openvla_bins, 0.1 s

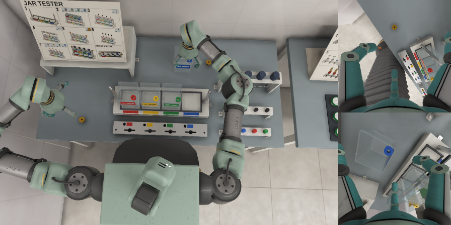R 85 -253 1187, 0 26 97, -5 97 -26, 125, tips 0 -107 132, 45 26 146, -45 26 146. L -433 -17 1014, 0 24 97, 3 -97 24, 124, tips 0 106 132, 45 -26 147, -45 -26 147. Base. Camera 1283, 0 -24 -97

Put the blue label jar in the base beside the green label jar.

126 125 130 129 128 126 223 128 128 128 128 128 128 128 128 128 128 128 128 128 128 128 223 128 128 128 128 128 128 128 128 128 128 128 128
